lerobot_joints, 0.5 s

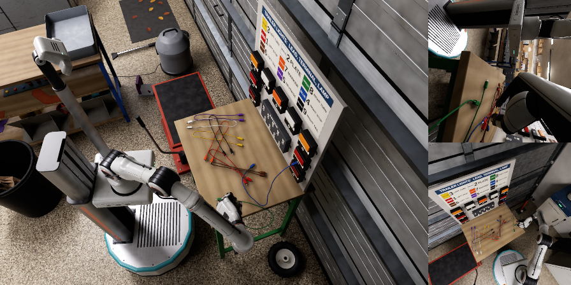R joints 34 58 69 -91 -131 19, 607 -135 85, 42 70 -58, -85 53 4, 8, tips 21 45 177, 22 88 178, 9 62 105, -14 57 94, -30 56 84. Torso joints 578. Base. Camera 557 -707 1564, -2 53 -85, 100 -5 -5
{"j1.pos": 33.8, "j2.pos": 57.6, "j3.pos": 68.9, "j4.pos": -91.4, "j5.pos": -131.5, "j6.pos": 18.8, "grip.pos": 6, "thumb_x.pos": 21.3, "thumb_y.pos": 45.2, "thumb_z.pos": 176.6, "index_x.pos": 22.2, "index_y.pos": 88.0, "index_z.pos": 178.0, "middle_x.pos": 8.9, "middle_y.pos": 61.7, "middle_z.pos": 105.5, "ring_x.pos": -13.9, "ring_y.pos": 57.3, "ring_z.pos": 93.7, "little_x.pos": -30.5, "little_y.pos": 55.5, "little_z.pos": 84.5, "t1.pos": 578.1, "forward.pos": 0.0, "left.pos": 0.0, "turn_left.pos": 0.0}

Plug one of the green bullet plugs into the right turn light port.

{"j1.pos": 29.2, "j2.pos": 63.6, "j3.pos": 55.3, "j4.pos": -86.2, "j5.pos": -151.9, "j6.pos": 40.7, "grip.pos": 6, "thumb_x.pos": 21.3, "thumb_y.pos": 44.4, "thumb_z.pos": 176.9, "index_x.pos": 21.5, "index_y.pos": 88.0, "index_z.pos": 178.3, "middle_x.pos": 8.8, "middle_y.pos": 61.7, "middle_z.pos": 105.7, "ring_x.pos": -14.0, "ring_y.pos": 57.3, "ring_z.pos": 93.9, "little_x.pos": -30.2, "little_y.pos": 55.6, "little_z.pos": 84.5, "t1.pos": 578.1, "forward.pos": 0.2, "left.pos": 0.0, "turn_left.pos": 0.0}
